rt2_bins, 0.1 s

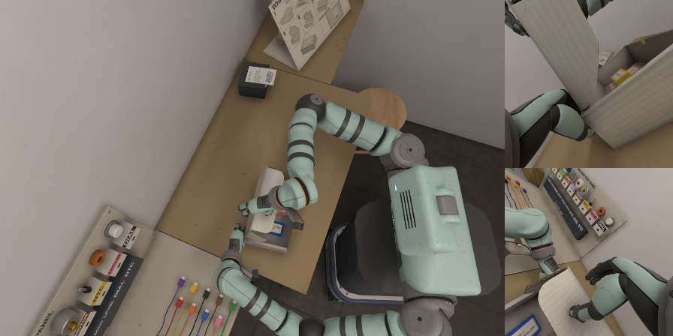R 551 -43 1037, 13 1 -99, 99 4 13, 50, tips 13 8 104, 17 70 105, 4 71 105. L 610 -17 857, -7 -41 -91, -2 91 -41, 3, tips 12 -31 104, 18 -47 106, 3 -47 105. Base. Camera 483 184 1977, 8 -37 -93, -100 -3 -8

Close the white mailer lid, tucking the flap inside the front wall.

0 123 129 123 129 132 128 99 128 128 128 128 128 128 128 128 128 128 128 128 128 128 128 245 128 128 128 128 128 128 128 128 128 128 128 128
